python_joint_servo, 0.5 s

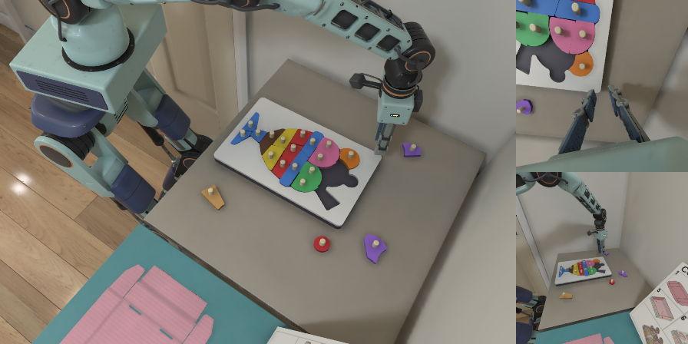R joints 12 64 34 72 -39 52 21, 655 80 819, 6 1 -100, -14 99 1, 30. Torso joints 369. Base. Camera 563 -558 1634, -16 49 -86, 95 31 0
arm.servo_j([0.205, 1.114, 0.589, 1.257, -0.675, 0.902, 0.369])
arm.gripper.move(0.030)
torso.move(0.369)
base.move(0.000, 0.000, 0.000)

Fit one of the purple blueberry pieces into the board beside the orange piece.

arm.servo_j([0.025, 1.280, 0.538, 0.872, -0.671, 0.976, 0.578])
